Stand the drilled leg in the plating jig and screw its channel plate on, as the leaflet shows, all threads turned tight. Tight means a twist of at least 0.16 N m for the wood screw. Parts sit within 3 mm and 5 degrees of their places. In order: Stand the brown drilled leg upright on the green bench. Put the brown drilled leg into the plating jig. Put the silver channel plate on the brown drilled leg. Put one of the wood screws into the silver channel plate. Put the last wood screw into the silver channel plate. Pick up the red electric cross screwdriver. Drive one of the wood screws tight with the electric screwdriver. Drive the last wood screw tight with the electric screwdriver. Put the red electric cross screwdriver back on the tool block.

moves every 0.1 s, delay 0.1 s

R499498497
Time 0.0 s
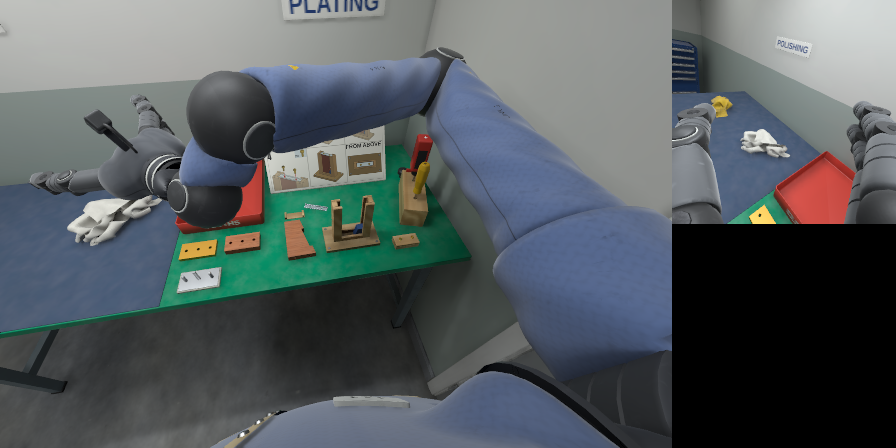C549 R408553336416507554552482584152t500408677i515590678m485590678e551547380

B499502498
R500498497 B497508492
B495517483
B493527475
B490535467
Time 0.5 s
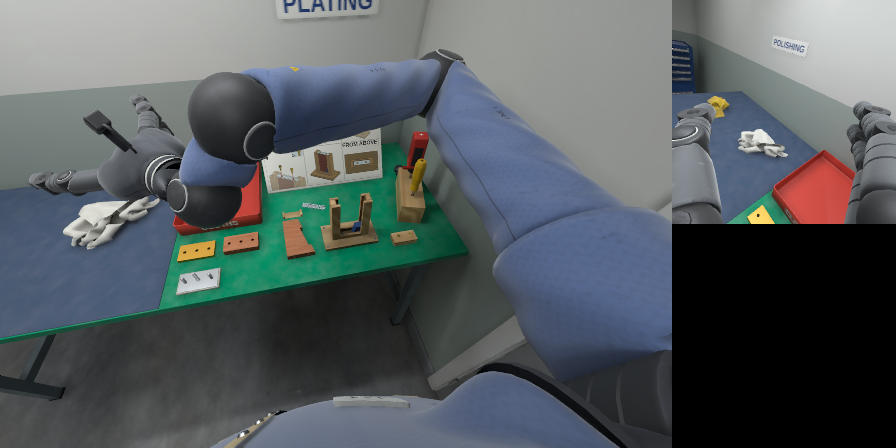C549 R408553336416507554552482584152t500408677i515590678m485590678e550548380

B488542459
B486549452
B485556447
B484560443
B483565438
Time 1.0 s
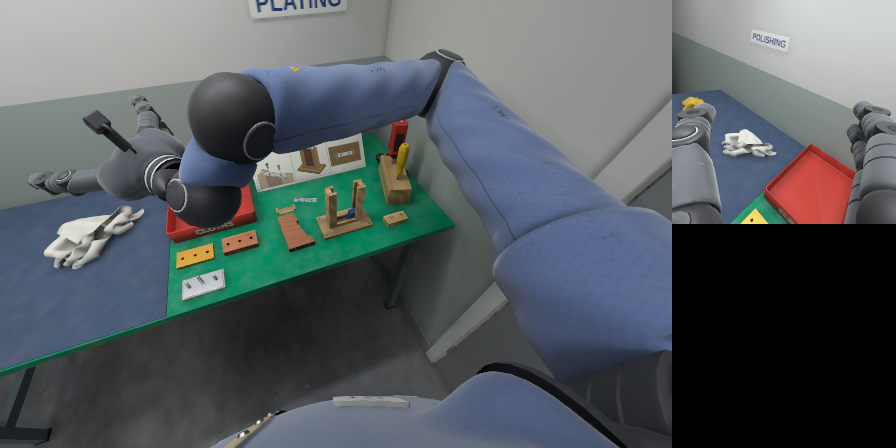C549 R408553336416507554552482584152t500408677i515590678m485590678e550548380

B483567436
B483569434
B482570434
B482569434
B482567436
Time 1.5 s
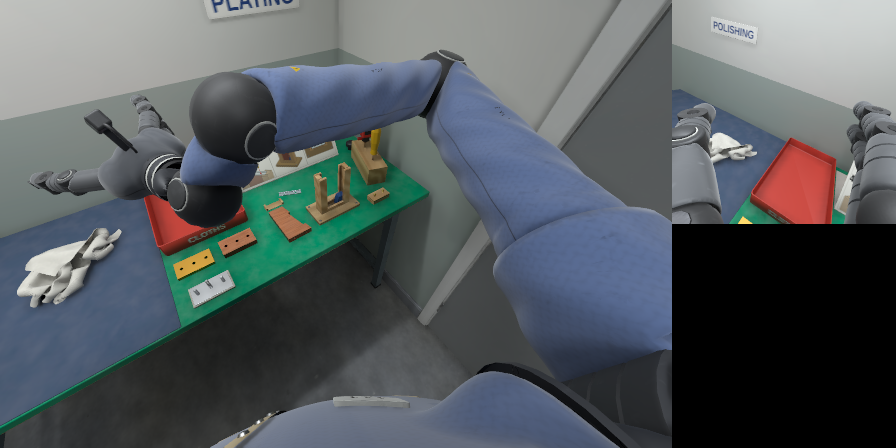C549 R408553336416507554552482584152t500408677i515590678m485590678e551548381

B483565438
B484560443
B486555448
B487548454
B489541461
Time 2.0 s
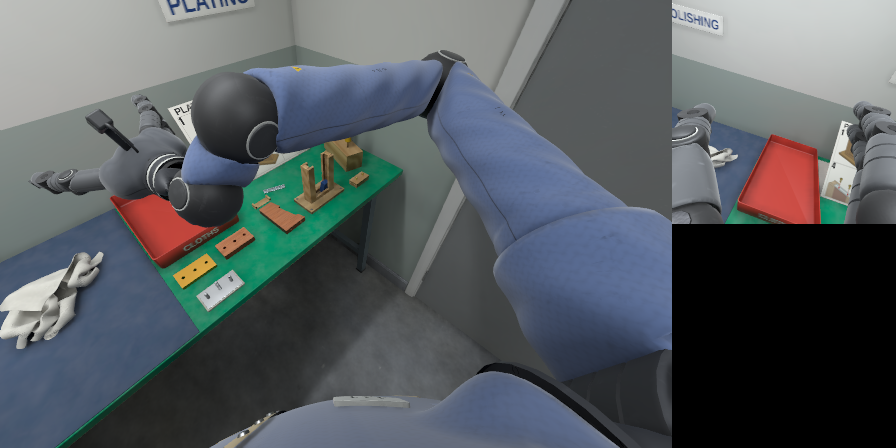C549 R409553337416507554552482584152t500408677i515590678m485590678e552548383

B490533468
B492525476
B495516485
hold
hold
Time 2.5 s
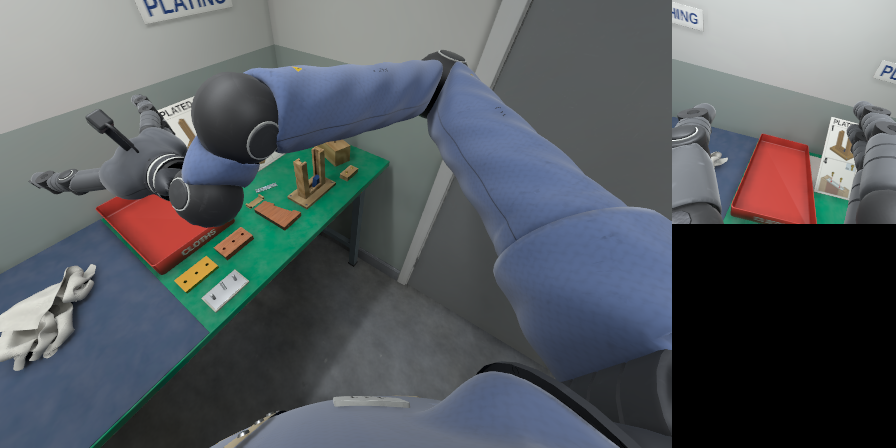C549 R409553337416507554552482584152t500408677i515590678m485590678e552548381

hold
hold
hold
hold
hold
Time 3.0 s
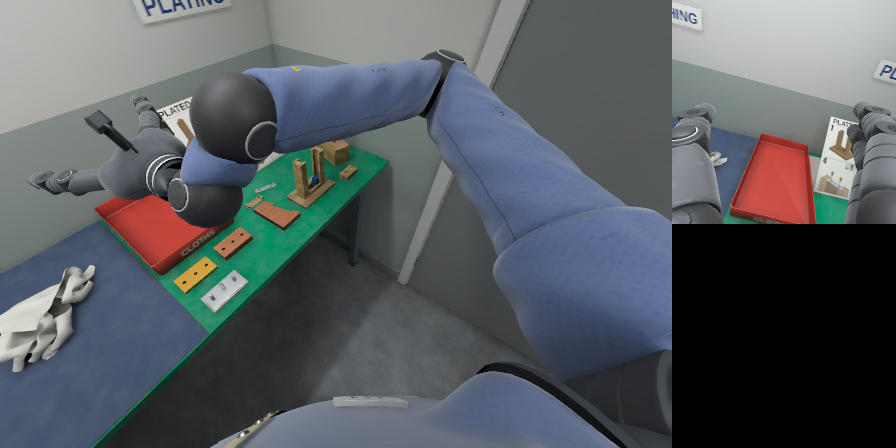C549 R408553336416507554552482584152t500408677i515590678m485590678e551548380

hold
R502502499494501501500t500503500i500497500m500497500
R505506501487501502500t500512500i500489500m500489500
R507507503485502502500i500488500m500488500
R508508506484503501500t500510499i500489499m500489499
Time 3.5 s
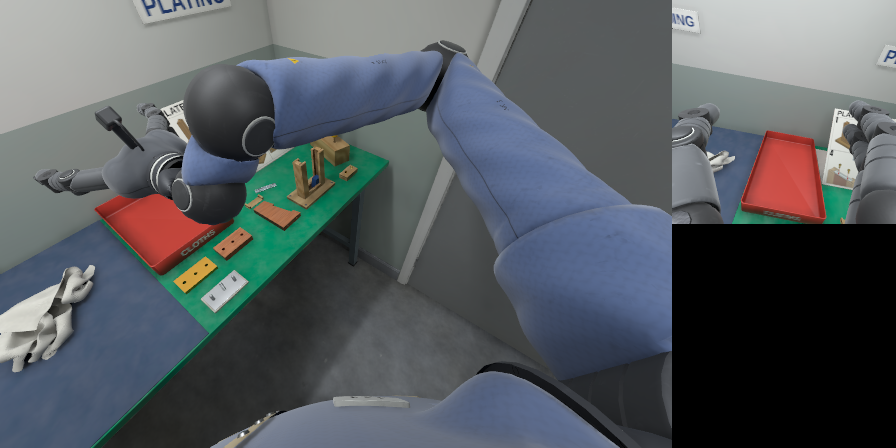C549 R411555337416512553553496585139t500418677i515580679m485580679e551542380

R507508506484503501500t500508499i500490499m500490499e510485499
R508511508480504502500t500507500i500489500m500489500e518484499
R512516511473506503500t500506500i500488500m500488500e524480499
R516520512467509504500t500506500i500488500m500488500e531472497
R518522515462512504500t500507500i500488500m500488500e535473496
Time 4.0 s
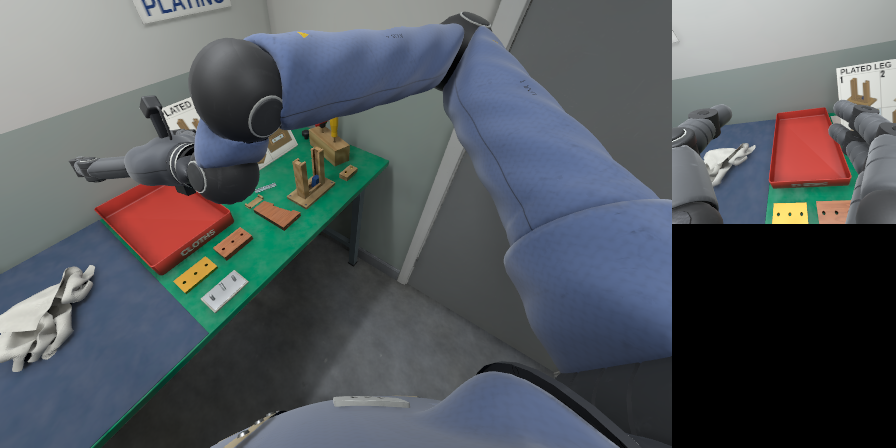C549 R416562342419528552558529576114t500428677i515565678m485565678e556534380

R519523516460514504500t500508500i500488500m500488500e536478495
R520526516460517503500t500509500i500488500m500488500e531490496
R520524518461519503500t500509500i500495500m500495500e528499497
R519526517462522502500t500509500i500495500m500495500e525494497
R519525518463524501500t500509500i500497500m500497500e524484495
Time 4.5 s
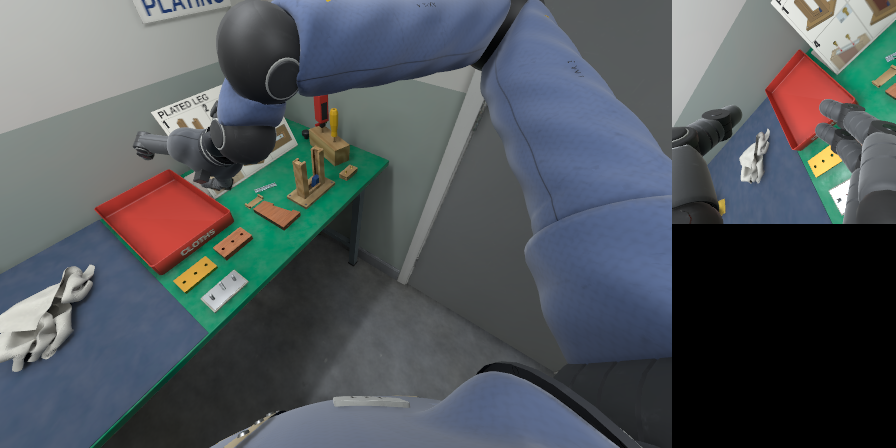C549 R427576351430556545569570518087t500441677i515550678m485550678e571525378

R519525517465526500500t500509500i500497500e518488496
R519524517467527500500t500501500i500497500m500497500e516487495
R519526518468530499500t500507499i500492499m500492499e511484495
R519525518470531498500t500502500i500499500m500499500e506485495
R519526517471533496500t500509500i500496500m500496500e501484496
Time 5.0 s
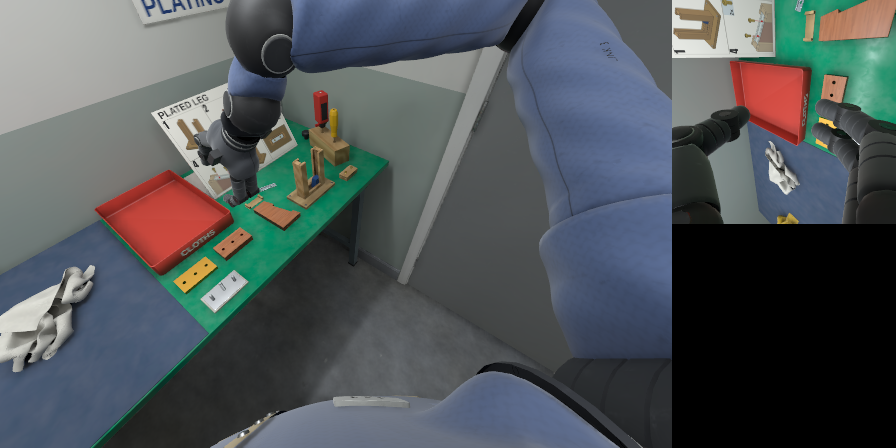C549 R438591361449580533556559442070t500450676i515543678m485544678e579517375

R519525518473534495500t500501500i500503500m500503500e499490498
R519525518476535494500i500503500m500503500e493484497
R519527518478536493500e489481496
R519526518480538491500e484478496
R519526518481538490500t500499500e479480496
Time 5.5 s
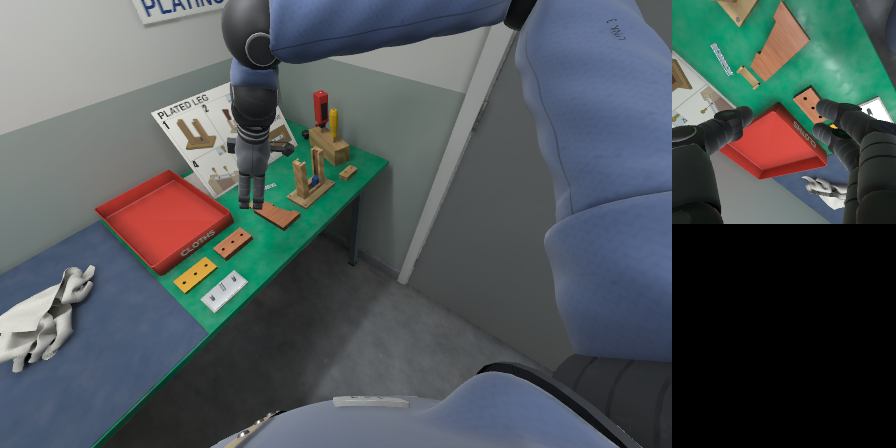C549 R449606370474595517506519402071t500453676i515546678m485546678e577508373

R519526519484539489500e475483497
R518526518487538488500e471484497
R514528513491530489500e474497501
R510525509494521492500e481509504
R506517504497511496500
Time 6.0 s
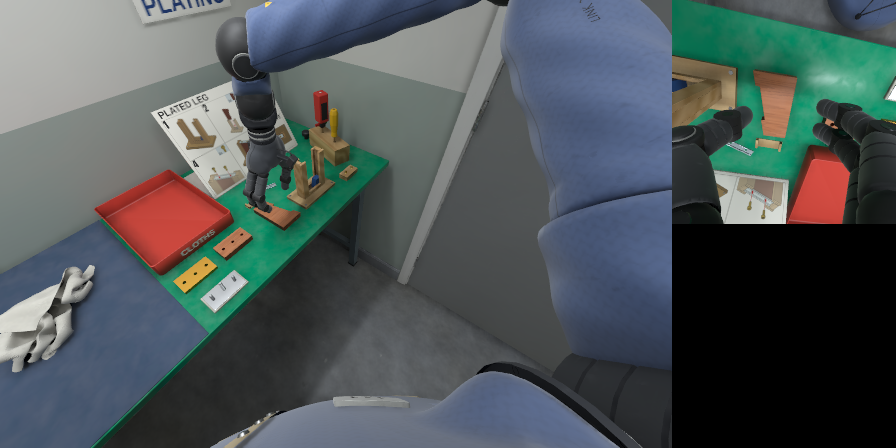C549 R460623379499600500445500417072t500452676i515546678m485547678e564502372

hold
hold
hold
hold
hold
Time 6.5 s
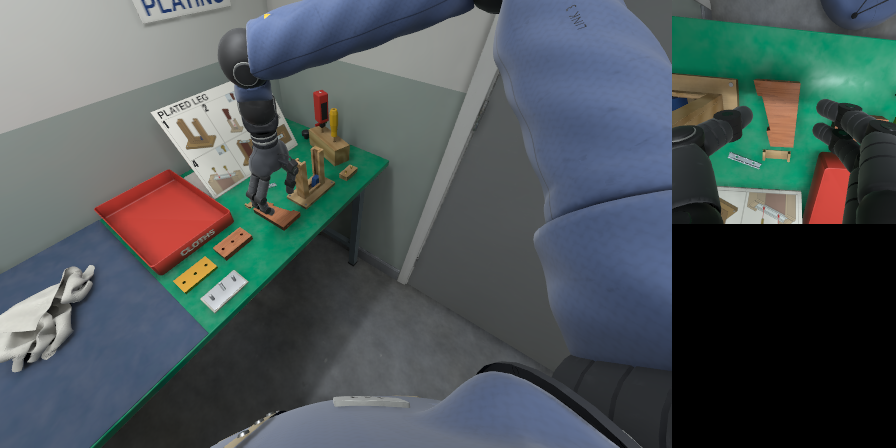C549 R460624379500600500442500418072t500452676i515546678m485547678e563503373

R498499499
R498498498
hold
hold
hold
R496511503
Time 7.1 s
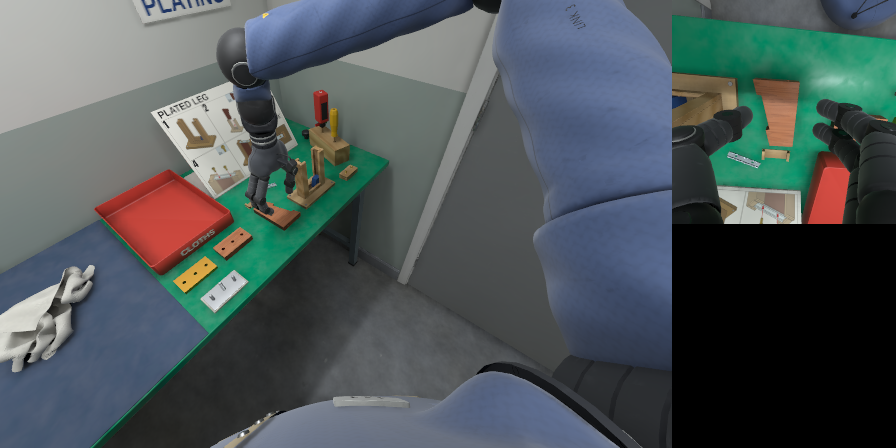C549 R460624379500600500442500418072t500452676i515546678m485547678e562503373

R493524506
R492530507
R493528506501500500500
R496526503e491517505
R498525500
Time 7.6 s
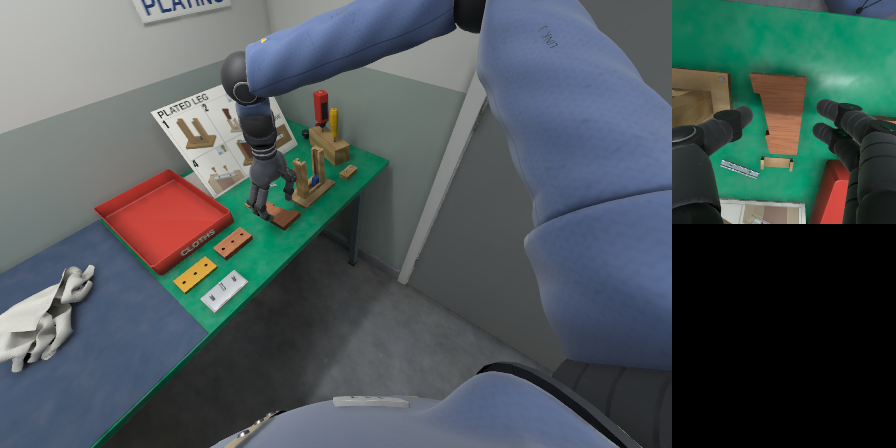C549 R457635382500600499442500418072t500452676i515546678m485547678e558510375

R499521499501500500500
R499517499
R500508500
R500503499
hold
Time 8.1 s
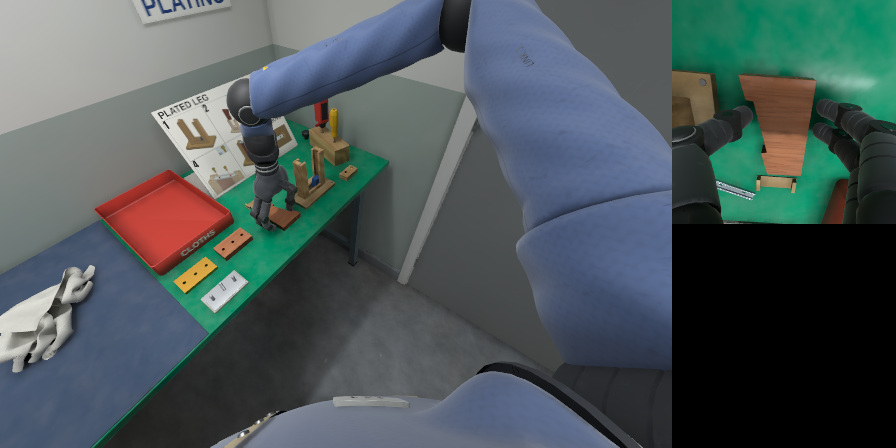C549 R457646383500600500442500418072t500452676i515547678m485547678e556517377

hold
Rt500504500i500496500m500496500
Rt500512500i500488500m500488500
hold
Rt500501500i500499500m500499500
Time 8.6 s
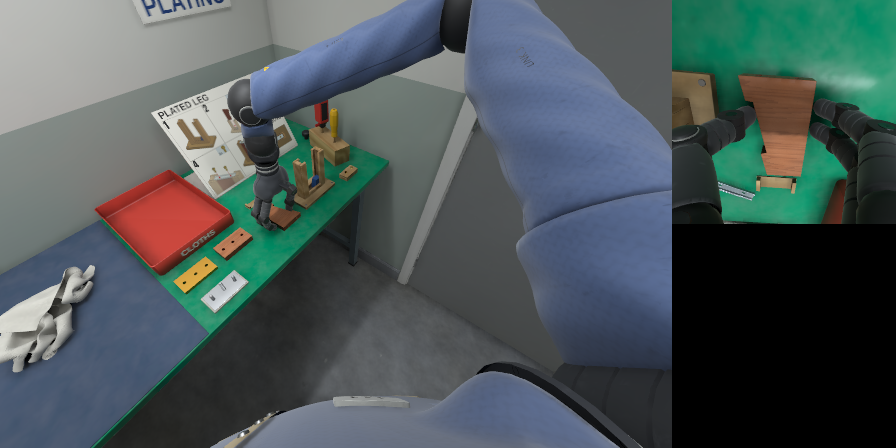C549 R457646383500600500442500418059t500459676i515541678m485540678e556517377

Rt500505499i500497500m500497500
Rt500514497i500491498m500491498
Rt500522494i500485497m500484497
Rt500520495i500484497
R499496499t500521494i500481496m500482496
R499484499500502501500
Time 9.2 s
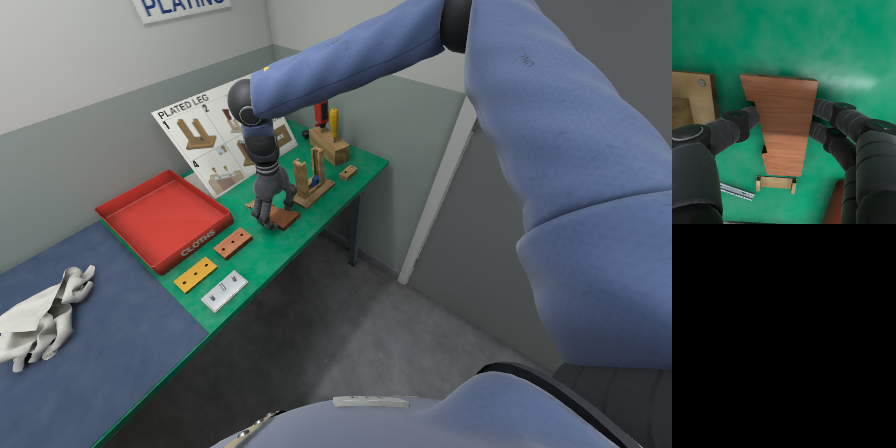C549 R457646383500600500442500418055t500462676i515540678m485539678e556517377

R499472498500506504500
R498474498499516510500e536500499
R497484498497525516500e552516500
R497491498494530519500
R497493498491531520500
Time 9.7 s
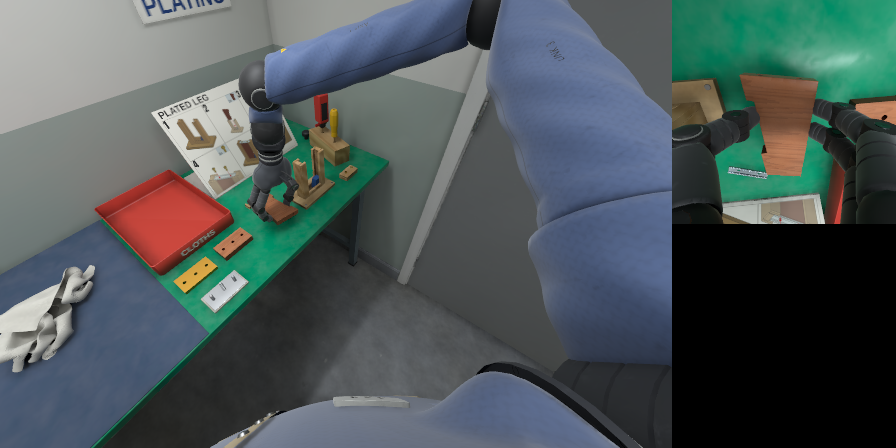C549 R456636382484599500424487437055t500462676i515539678m485539678e576520376

R496493498489530521500
R496493498488529520500e559543492
R496493498486529520500e556542489
R495493498483527520500
R496494497481526521500
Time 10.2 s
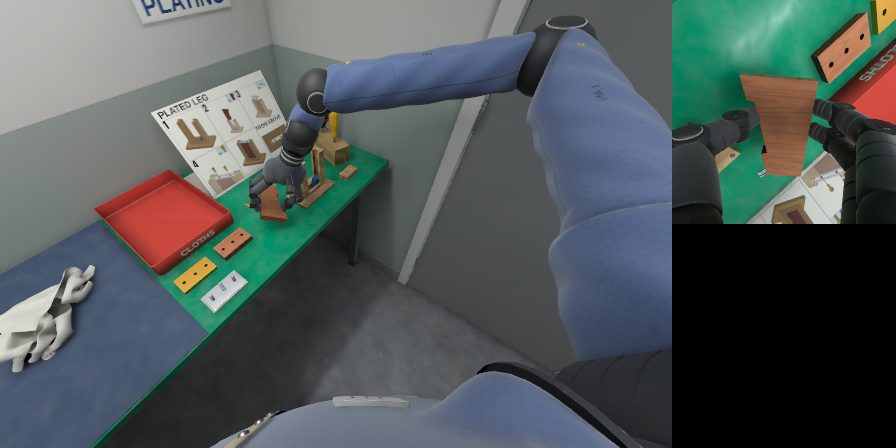C549 R453633382453588498413454484054t500462676i515539678m485539678e599537373

R496494498480525521500
R497494498478523520500
R496494498476521520500e538548478
R495495498475520520500e534548477
R495494498474519520500e530549476
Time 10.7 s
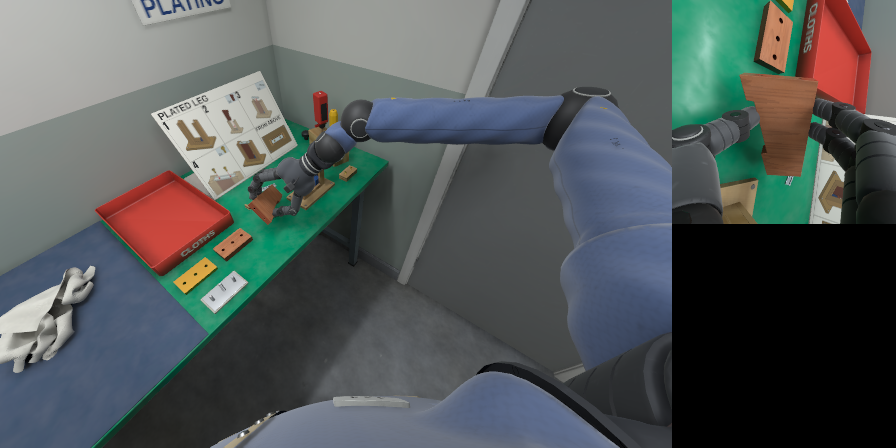C549 R450629381423563496443433547054t500462676i515539678m485539678e624565362

R495494498472516520500e527549475
R495496497471514520500e520549476
R495496497470513520500e517550475
R494495497469511520500e512550476
R495495498468508520500e507549477
